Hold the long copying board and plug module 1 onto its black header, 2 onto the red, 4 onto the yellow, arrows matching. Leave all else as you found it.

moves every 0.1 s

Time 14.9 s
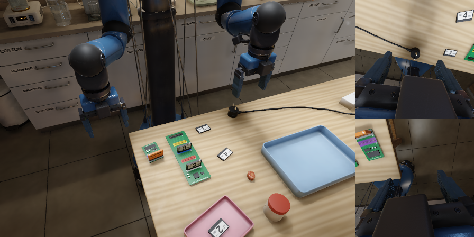C543 R447622369500600500409500459094e445580446 L557609399500600499409500459094e547575475

R500500500500500500460 L500500500500500500470
R501498500499497499460 L495498498499500500500
R502496499496494498460 L488496496496499500500
R504493499494490496500 L476494493495499500500
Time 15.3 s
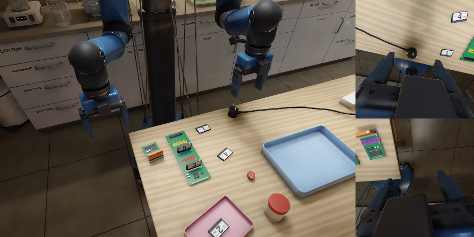C543 R448621368502600496412500453092e445581447 L553608398500600496409498458077e547576475

R507491498492487495500 L465492490497499500500
R509490497491485494460 L459490487498499500500
R511491498491484494460 L457491487499499501500
R512490497491485494463 L457494487500498501500
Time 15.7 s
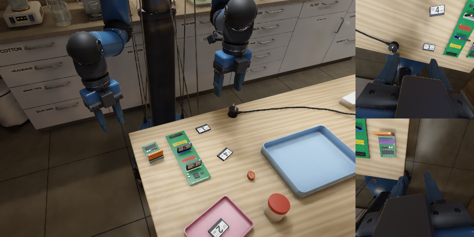C543 R451617367512598486423500436041e445581452 L538604393500600493410497457064e541574471

R513490497491485494500 L457497488502498501500
R514490498491485495500 L465502491504499500500
R515490498491485495500 L477507495505500500500
R515490498491485494500 L488507498504500500500
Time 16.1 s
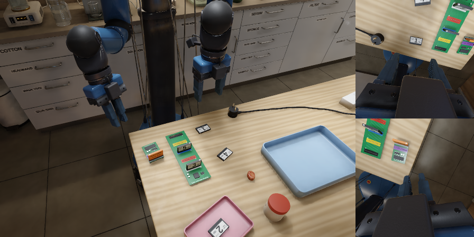C543 R458612366526594476442495419018e445582455 L522606389500600500411500455064e536570464

R515490498491485494500
R516490499491484494500 L500500500
R516490499491484494500
R516489499491485494500
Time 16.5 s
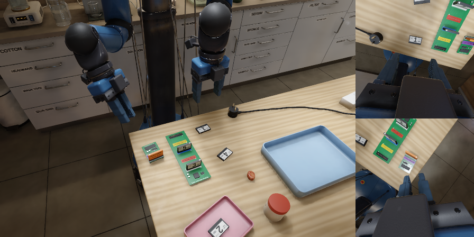C543 R464608365539588472460489409018e445582457 L522606388500600500411500455064e535570464

R516489499491485494500
R516490499491485494500
R516491499491485494500
R517490500491485494500
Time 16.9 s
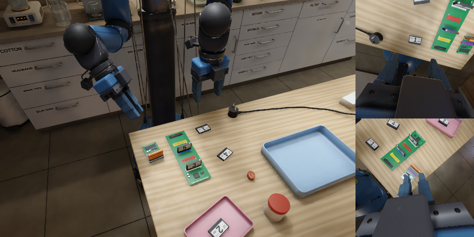C543 R473603365555579471483477404018e445582458 L522606388500600500411500455064e535570464

R517490500491485494500
R516490500492485495500
R516490500492485495500
R517490500491484494500
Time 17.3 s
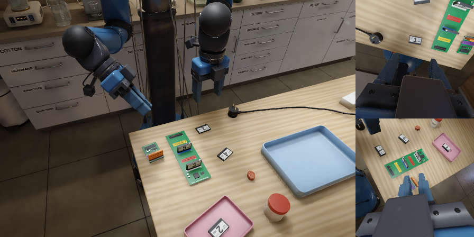C543 R479599365565572475500467406018e444582455 L522606388500600500411500455064e535570464

R517491500491484494500
R512493501493489495500
hold
hold
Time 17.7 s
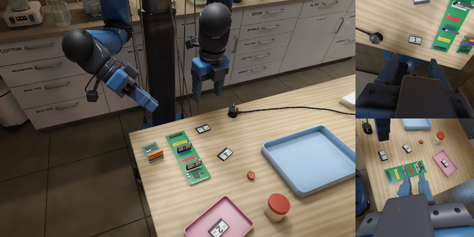C543 R484596365574565480513457411018e444582453 L522606388500600500411500455064e535570464

hold
R500502500 L500502501
R500508500e500508499 L500508500e500508500
R500515500e500516499 L500515500e500516500
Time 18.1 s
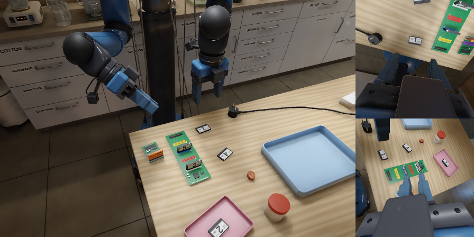C543 R484598365574565480513457410018e444583454 L522608389500600500411500455064e535571464

R500521500e500520499 L500521500e500521500
R500525500e500521500 L500525500e500521501
R500525500e500521500 L500525500e500521501
R500521500e500520499 L500521500e500521500
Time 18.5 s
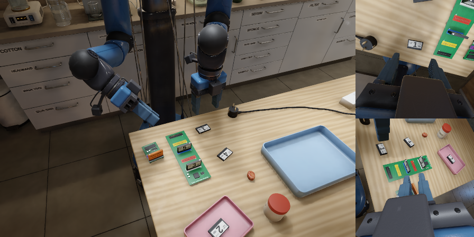C543 R484610365574565480513457410018e444592454 L522620388500600500411500455064e535581464

R500519501e500520499 L500520501e500520500
R500518501e500520499 L500519501e500520500
R500520500e500520499 L500519500e500520500
R500520500e500520499 L500519500e500520500
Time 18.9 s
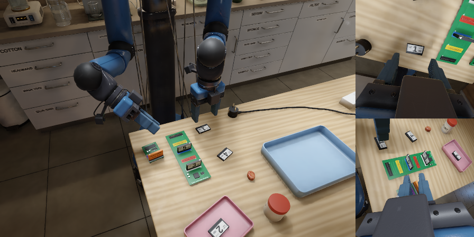C543 R484619365574565480513457410018e444601454 L522628388500600500411500455064e535590464

R500519500e500520499 L500519500e500520500
R500514500e500520498 L500515500e500520499
R500507500e500514497 L500507500e499514498
hold
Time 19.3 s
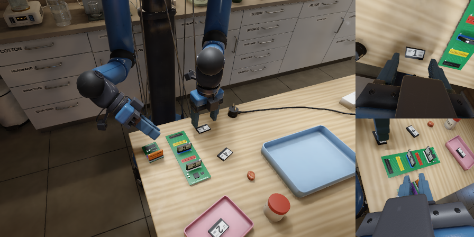C543 R484624365574565480513457410018e444609453 L522634388500600500411500455064e535598464

hold
hold
R500501501
L500501500
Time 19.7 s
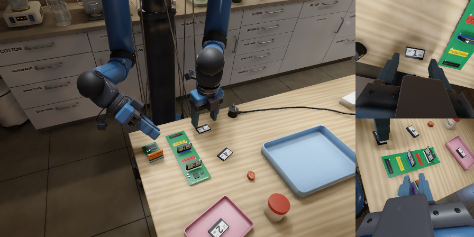C543 R484624365574565480513457410018e444609453 L522633388500600500411500455064e535598464

L500507500
L500516500
L500519501
L500517501500500500496
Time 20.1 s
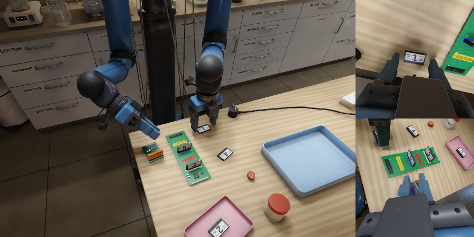C543 R484624365574565480513457410018e444609453 L522639388500600500411500455064e535598465

L500511500
L500506500
hold
hold
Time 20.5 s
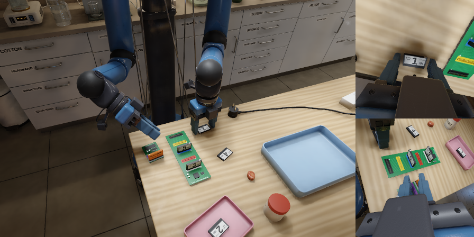C543 R484624365574565480513457410018e444609453 L522642389500600500411500455060e535599465

L500499500500500500476
hold
hold
L500500500
R500499500500499500500 L500499500
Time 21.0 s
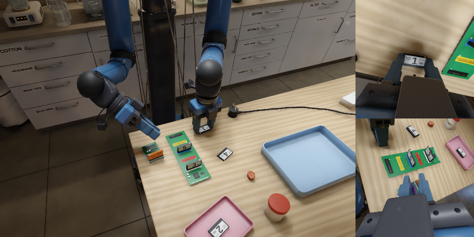C543 R484624365574565480513457410018e444609453 L522642388500600501411500455047e535599465

R501496500499498500500 L500492499
R501492500498497499500 L499486498499502501500
R502491501498496498500 L498484497498508502500
R502491501497495498500 L498484496498514504500
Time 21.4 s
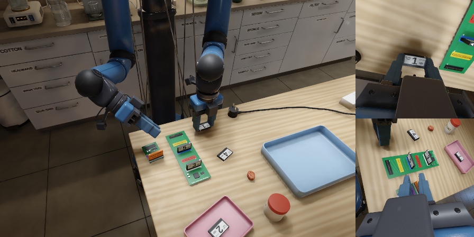C543 R484622365575563481515456412018e444609452 L521638388499600499409499458047e535598465

R503491501497494498500 L498486495498516505500
R504493500497494498500 L497489495497517505500
R504494500497495498500 L497491494497517505500
R504494500496495498500 L497492494497517505500
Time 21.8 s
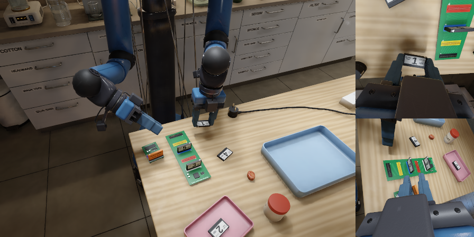C543 R486618365578560485521451415018e444609450 L520633386491600496402491482047e536597463

R504495501497494498500 L497493495497518505500
R505496501497494498500 L497493495497518505500
R505496501497495498500 L497493495497517505500
R505496500497495498500 L497494495497517505500
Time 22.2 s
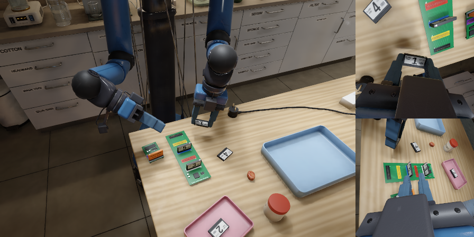C543 R488616366582557489527446421018e444608448 L519629383482598495402482512047e538596461

R504497500497494498500 L497495495497517505500
R504497501497494498500 L497494495497517505500
R505497501496495498500 L497494495497517505500
R505498501496495498500 L497495495497517505500
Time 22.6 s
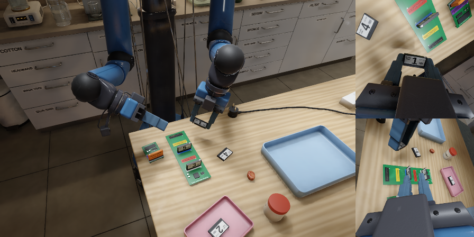C543 R490615366584554493532441426018e444608446 L517627380473596497411476539047e539595458

R505498501497494497500 L498495496497518505500
R505498500497494497500 L498495496497518505500
R505498500497495498500 L497496495497517506500
R505498501497495498500 L497496495497517506500
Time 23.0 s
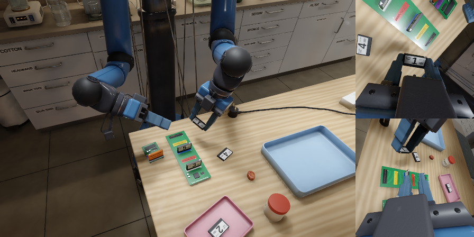C543 R492614366586550498536436432018e444607443 L516625378465594501427472562047e540592455

R505499501497495498500 L497495496496517505500
R506499501497494498500 L497496496496517505500
R506499501497494498500 L498496496497517505500
R505499501497495498500 L498496496497517505500
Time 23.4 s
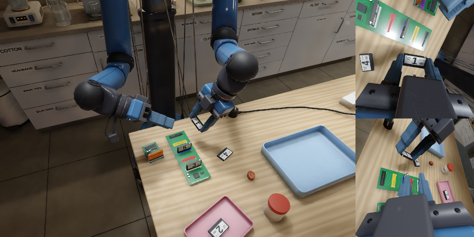C543 R495614366588548503539432438018e445607441 L515623376458591506448471580047e541589450

R505500501497495498500 L498496495497517505500
R506500501496494498500 L498496496497517505500
R506500501496494498500 L498496496497517505500
R506499501497495498500 L498497496497518505500
